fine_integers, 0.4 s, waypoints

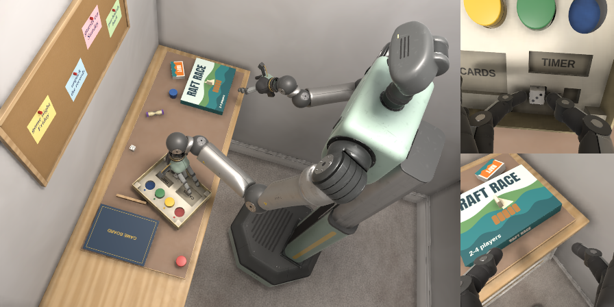R 511 -242 126, 68 -19 -71, -26 -97 0, 90, tips 0 -55 145, 23 101 131, 0 53 147, -23 101 131. L 548 271 50, -5 6 -100, 98 -19 -6, 24, tips 0 21 145, 23 -94 136, 0 -21 147, -23 -94 136. Base. Camera 231 748 1408, 12 -44 -89, -85 -51 14
51081,-24163,12650,27870,-3685,11544,8966,0,-5485,14493,2303,10095,13071,0,5252,14667,-2303,10097,13069,54771,27113,4962,-23642,-19480,-50,2449,0,2113,14503,2303,-9365,13633,0,-2106,14706,-2303,-9362,13634,0,0,0

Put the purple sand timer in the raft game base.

51080,-24172,12646,27877,-3689,11542,8979,0,-5513,14466,2303,10296,12878,0,5286,14664,-2303,10297,12877,54684,27076,7077,-23639,-19479,-48,2614,0,2269,14506,2303,-9331,13657,0,-2186,14702,-2303,-9328,13658,-3,1,0
